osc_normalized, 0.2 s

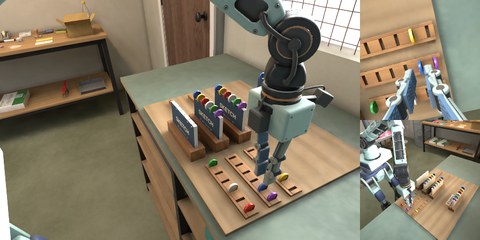R 541 -184 76, 0 0 -100, -19 -98 0, 17. Base. Camera 212 -377 457, 45 70 -56, 81 -58 -7

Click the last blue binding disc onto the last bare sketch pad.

[-0.002, -0.011, -0.033, 0.000, 0.000, 0.000, 0.75, 0.000, 0.000, 0.000]
